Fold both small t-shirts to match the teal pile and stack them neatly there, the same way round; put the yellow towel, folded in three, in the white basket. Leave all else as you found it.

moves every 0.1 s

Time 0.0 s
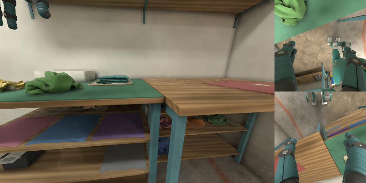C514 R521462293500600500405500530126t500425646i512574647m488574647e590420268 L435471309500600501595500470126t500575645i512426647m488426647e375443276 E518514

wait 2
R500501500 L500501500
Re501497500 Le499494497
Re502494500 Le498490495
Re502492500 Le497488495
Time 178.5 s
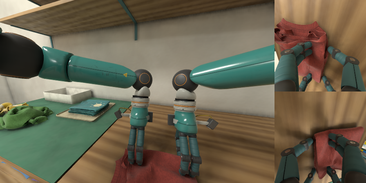C514 R534565301495596471483471406041t500472644i512530647m488530647e582488263 L502565308495596471517529594042t500529645i512470646m488470646e434494303 E518514

hold
Rt500496502 Lt500504501
Rt500495502
Rt500494503 Lt500505501
Rt500493503 Lt500505502
Lt500506502
Rt500492502
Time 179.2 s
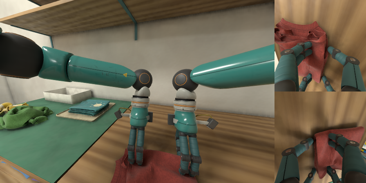C514 R534565301495596472482471406041t500472645i512530647m488530647e582487263 L502565308495596472517529594042t500529645i512470646m488470646e434494303 E518514

Rt500491502 Lt500507502
hold
Rt500490502
Lt500507502
Lt500508502
Rt500501502i500494500m500495500 Lt500499501i500505500m500505500
R499506498497500501500t500503501 L500505499497500501500t500497501
R499506498496500501500t500504501m500495500 L500505499495500501500
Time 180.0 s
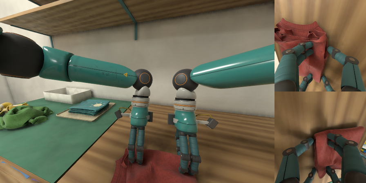C514 R534565301494596471482471406035t500474645i512525647m488526647e582487263 L502565308495596471517530594036t500527645i512474646m488474646e434494303 E518514

R499507496494500501500t500505500i500494500m500494500 L499505497494500501500t500496500i500504500m500505500
R499506495492500502500t500504501i500494500m500494500 L499505496493501501500t500496500i500504500m500505500
R500506495491500502500t500503501i500494500m500494500 L499506496491501502500t500497501i500504500
R500506496490500501500t500503501i500494500m500494500 L499505496490500502500t500498501i500504500m500505500
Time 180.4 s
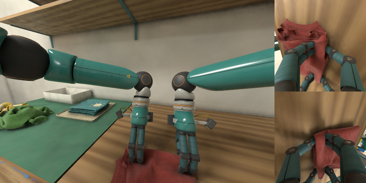C514 R534565300492592463483462409021t500482644i512519647m488521647e579489263 L502566307493592462517539591025t500520644i512478646m488478646e437495303 E518514

R500506496491499501500t500503501i500494500m500494500 L499505496492500502500t500499501i500504500m500505500
R499505496493500501500t500502501i500494499m500494499 L499504497493500502500t500499501i500504500
R500504496495500501500t500501501i500493499m500494499 L499504497494500501500t500499502i500504500m500505500
R500504497496500501500t500501501i500494499m500494499 L499504497496500501500t500499502i500504500m500505500
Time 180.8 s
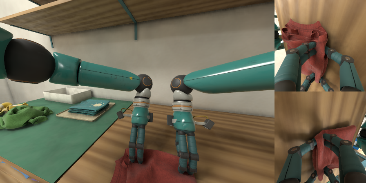C514 R534566299491589455484454413011t500487644i512514647m488516647e575492264 L502566306492589455516546587015t500515644i512482646m488483647e440497302 E518514

Rt500501502i500494500m500494500 Lt500499502i500504500m500505500
Rt500501502i500494500m500494500 L499503498t500498501i500505500m500505500
Rt500502501i500493499m500494499 Lt500498501i500505500m500506500
Rt500501501i500492499m500492499 Lt500497501i500505500m500506500
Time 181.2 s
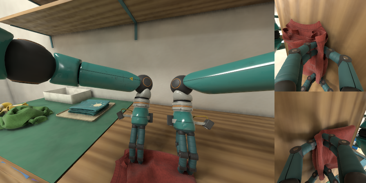C514 R534566299491588454484453413006t500489645i512512648m488514648e574492264 L501566306492588454516547587009t500512645i512486647m488486648e440497302 E518514

Rt500498501i500491499m500492499 Lt500497501i500505500m500507499
Ri500496499m500492499 Lt500496501i500506500m500508499
Rt500507497i500490495m500491496 Lt500501500i500507499m500509498
Rt500518492i500482491m500483492 Li500508499m500504499
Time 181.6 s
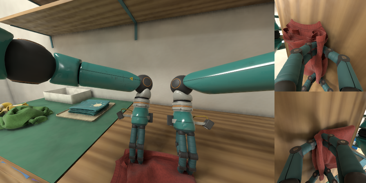C514 R534566299491588454484453413004t500489645i512510648m488511648e574492264 L501566306491588454516547587006t500511646i512488648m488488649e440497302 E518514

Rt500526485i500475487m500477487 Li500509498m500503498
Rt500526485m500477488 Li500506498
Lt500491497i500509496m500511496
Lt500482492i500517492m500519492
Lt500473485i500524487m500526487
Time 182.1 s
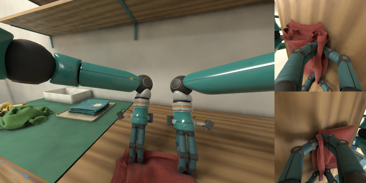C514 R533566299491588453484452413001t500492644i512509648m488510647e574492264 L501566306491588454516547587005t500511645i512490648m488490648e440497302 E518514

R501501500501500499500 L500501500501500500500
R501499499502500499500e506493500 L499499499502500500500
R501497499504500499500 L499496499504500499500
R500494498506500499500 L499493498505500499500
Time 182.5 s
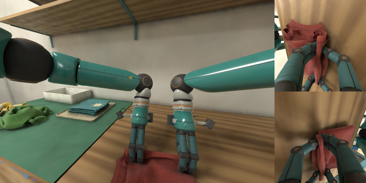C514 R533565299492589456484455412000t500492644i512509648m488510647e576490264 L501565305492590456516544588003t500510645i512490648m488490647e438496302 E518514

R500491497507500499500 L499490497506500499500
R500489497507500499500 L500489497507500499500
R499489497507500499500 L500488497507500499500
R499489497507500499500 L499489497507500499500
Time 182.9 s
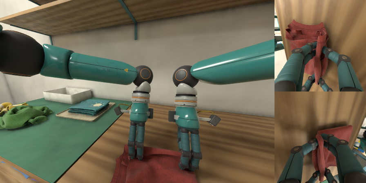C514 R533560298494594466483465408000t500492644i512509648m488509647e583485263 L501560304493594466517535592003t500510645i512491648m488490647e434492303 E518514

R499490496506500499500 L499491496506500499500i500523488
R499492497505500499500 L499492497505500499500
R500495498504500499500 L500494498504500499500
R500496499 L500496499
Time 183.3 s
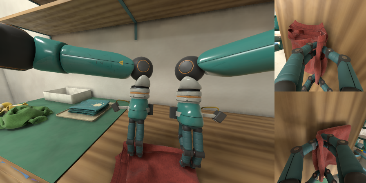C514 R533557297495596474482473405000t500492644i512509648m488509647e587481261 L501557303495596474517527595003t500510645i512491648m488490647e431489304 E518514

L500499500501500500500m500524488
L500500500
hold
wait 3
R500502500
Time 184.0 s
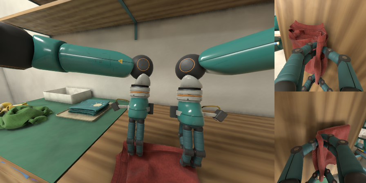C514 R533556297495596474482474405000t500492644i512509648m488509647e587481261 L501556303495597474518526595003t500510645i512491648m488491647e431489304 E518514

R500502500501500500500 L500502499
hold
hold
hold
hold
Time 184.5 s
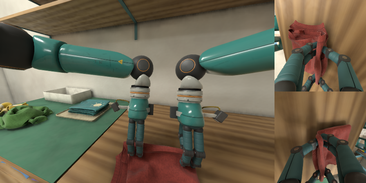C514 R533556297495597475482475405000t500492644i512509648m488509647e588481261 L501556303495597474518526595003t500510645i512491648m488491647e431489304 E518514

R500497498501500500500 L499497499501500499500
R499493496502500500500 L498493497503500499500
R498488495504501499500 L498488495505500499500
R498486494506501499500 L498485494506501499500
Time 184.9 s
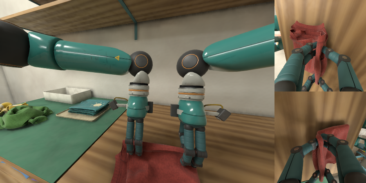C514 R533554295496597478482478404000t500492644i512509648m488509647e590479260 L500554302496598478518522596003t500510645i512491647m488491647e429487304 E518514

R498482493508500499500e510481495 L498482493508501499500
R498479492509500498500 L498479493509500499500
R498477494509501498500 L498477494509500498500
R497478495508501499500 L497478495508501498500
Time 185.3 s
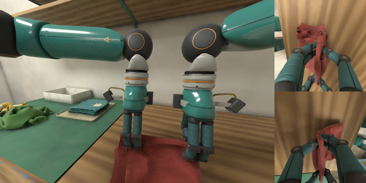C514 R532545293498600491481491402000t500492644i512509647m488509647e594471258 L500545299498600491519509598003t500511645i512491647m488491647e426481304 E518514

R498478497508501499500 L498478497509501499500
R499478498508501498500 L499478498509501499500
R499477500508500498500 L499477500508501498500
R499478501508500498500 L498478502507500498500
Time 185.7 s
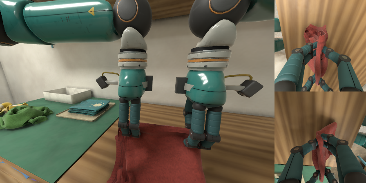C514 R531535292501600503480503402000t500492644i512508647m488509647e596464256 L499535299501600504520496598003t500511645i512491647m488491647e423475304 E518514

R499478503508501498500 L499478503507500499500
R499478504508501498500 L499478503508501499500
R499478505508500499500e500482496 L500478505508501498500
R499478505507500499500 L500478506508500498500
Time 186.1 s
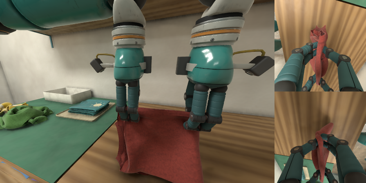C514 R531526294503599516479516403000t500492644i512508647m488509647e596457254 L499526301503599515521484597003t500511645i512491647m488491647e422469304 E518514

R500480506506501498500 L500480506507500499500
R500484506506501498500 L500484506506501499500
R500488505505500499500 L500488506504501499500
R500491504503500500500 L500491504503500499500
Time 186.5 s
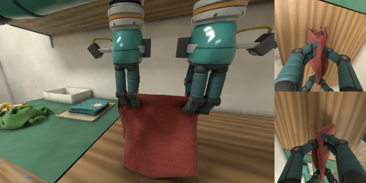C514 R531519296505597524479525405000t500492644i512508647m488509647e596452253 L499519304505597524521476595003t500511645i512491647m488491647e422465303 E518514

hold
L500499501501500500500
R500500500 L500500500
hold
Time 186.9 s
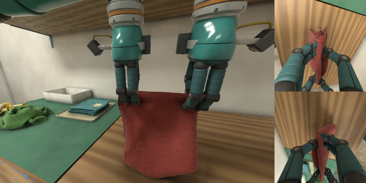C514 R531517297505597525479526406000t500492644i512508647m488509647e596452253 L499517304506597525521474594003t500511645i512491647m488491647e422464303 E518514

hold
hold
hold
hold
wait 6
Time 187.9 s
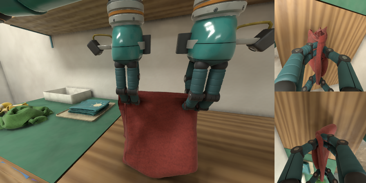C514 R531517297505597525479526406000t500492644i512508647m488509647e596452253 L499517304506597525521474594003t500511645i512491647m488491647e422464303 E518514

B498503500
B493509500
B487516500
B481523500
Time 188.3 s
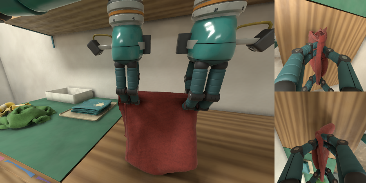C514 R531517297505597525479525406000t500492644i512508647m488509647e597452254 L499517304505597525521474594003t500511645i512491647m488491647e423464304 E517514

B477528500
B474532500
B473533501
B474532501
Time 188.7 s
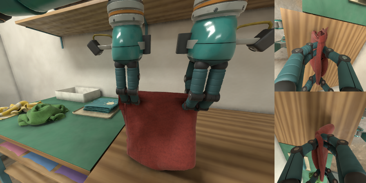C514 R531517297505597525479525406000t500492644i512508647m488509647e598452254 L499517304506597525521474594003t500511645i512491647m488491647e424464304 E517514

B477529500
B480525500
B485519500
B491511500
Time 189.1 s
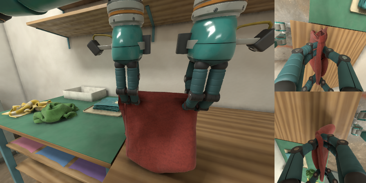C514 R531517297506597525479526406000t500492644i512508647m488509647e597452254 L499517304506597525521474594003t500511645i512491647m488491647e423464304 E518514

hold
B500502500
B501506500
B500512500
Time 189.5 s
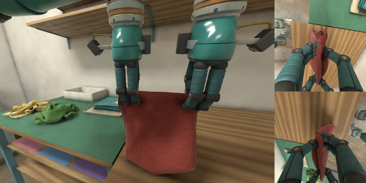C514 R531518297505597525479525406000t500492644i512508647m488509647e596452253 L499517304505597525521474594003t500511645i512491647m488491647e421464303 E517514

B500517500
B500521500
B500525500
B500528500
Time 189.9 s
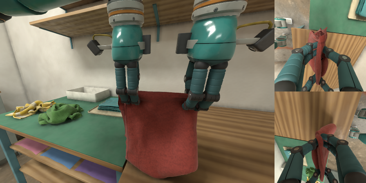C514 R531517297505597525479525406000t500492644i512508647m488509647e597452253 L499517304505597525521474594003t500511645i512491647m488491647e423464303 E517514

B500531500
B499533500
B499536500
B500537500
